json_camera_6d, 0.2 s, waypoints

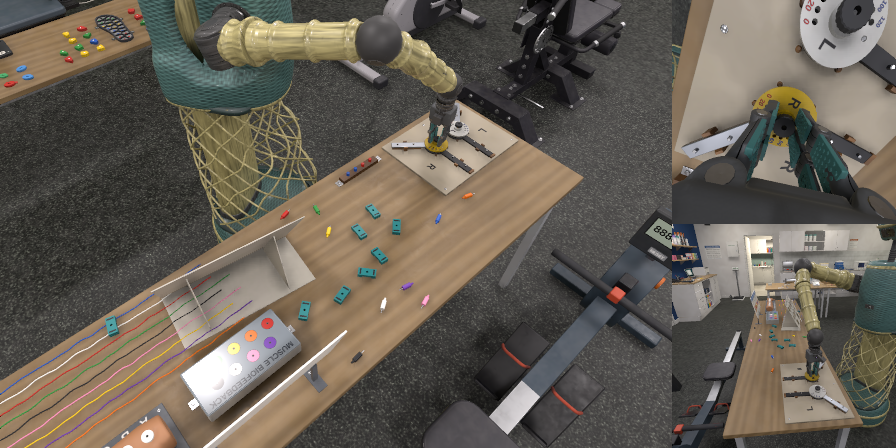R 378 -321 1732, 0 61 79, 80 47 -37, 25. Base. Camera 1232, 0 -61 -79
{"arm": {"position": [0.378, -0.321, 1.732], "rotation": [0.596, -0.634, 0.493, 0.803, 0.469, -0.368], "gripper": 0.025}, "base": [0.000, 0.000, 0.000]}

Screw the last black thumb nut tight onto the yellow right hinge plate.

{"arm": {"position": [0.377, -0.320, 1.733], "rotation": [0.907, -0.327, 0.266, 0.421, 0.718, -0.554], "gripper": 0.019}, "base": [0.000, 0.000, 0.000]}
